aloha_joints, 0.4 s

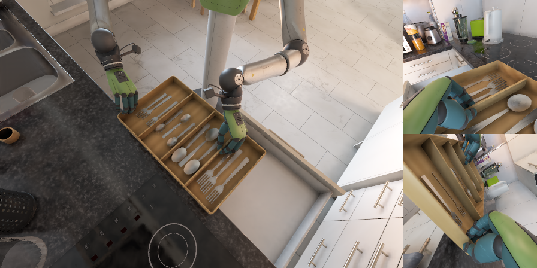R joints 79 38 -86 74 90 -34 -37, 722 -155 209, 40 -2 -92, 45 88 17, 0, tips 15 42 124, 20 55 125, 5 57 125, -12 58 121, -28 54 109. L joints 61 25 -57 75 13 -78 104, 761 205 214, 45 -20 -87, -56 -82 -11, 0, tips 15 -41 124, 19 -56 126, 4 -54 125, -13 -51 121, -28 -51 109. Camera 1019 185 801, -44 -9 -90, -32 95 6
[1.067, 0.440, -0.989, 1.309, 0.233, -1.357, 1.810, 0.00, 0.015, -0.041, 0.124, 0.019, -0.056, 0.126, 0.004, -0.054, 0.125, -0.013, -0.051, 0.121, -0.028, -0.051, 0.109, 1.382, 0.670, -1.507, 1.296, 1.568, -0.592, -0.638, 0.00, 0.015, 0.042, 0.124, 0.020, 0.055, 0.125, 0.005, 0.057, 0.125, -0.012, 0.058, 0.121, -0.028, 0.054, 0.109]

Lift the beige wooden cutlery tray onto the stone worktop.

[1.111, 0.238, -1.038, 1.200, 0.164, -1.426, 1.884, 0.00, 0.015, -0.074, 0.106, 0.020, -0.033, 0.115, 0.005, -0.044, 0.119, -0.012, -0.046, 0.119, -0.028, -0.052, 0.109, 1.324, 0.798, -1.405, 1.232, 1.772, -0.662, -0.945, 0.00, 0.019, 0.074, 0.106, 0.020, 0.040, 0.118, 0.005, 0.048, 0.120, -0.012, 0.055, 0.119, -0.028, 0.054, 0.109]
